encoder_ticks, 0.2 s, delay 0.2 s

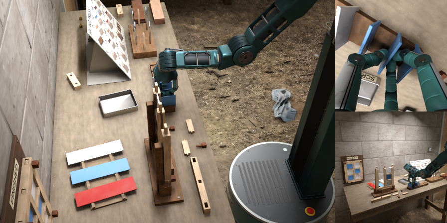R joints -5 35 61 -46 -95 -94, 576 -47 861, 1 -10 -100, -8 99 -10, 4, tips 0 -13 153, 8 5 151, -7 4 152. Torso joints 713. Base. Camera 662 1165 1926, -6 -72 -70, -100 9 -2
1987,2449,2745,1527,967,980,4,0,-13,153,8,5,151,-7,4,152,713,0,0,2048

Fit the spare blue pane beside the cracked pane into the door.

1986,2449,2806,1523,928,933,0,0,-6,150,5,2,150,-3,0,150,713,0,0,2048
